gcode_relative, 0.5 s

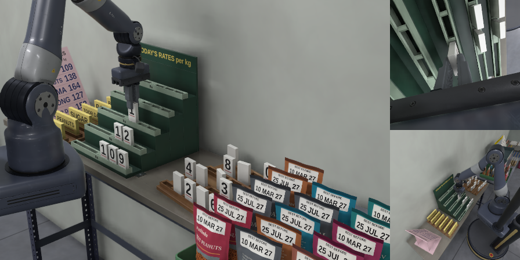R 397 193 170, 0 0 -100, -96 -29 0, 11. Base. Camera -165 -1448 762, 40 84 -37, 90 -43 -2

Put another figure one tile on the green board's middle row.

G91 G1 X0.1 Y-0.2 Z-11.6 A0.0 B0.0 C0.0 S0.0
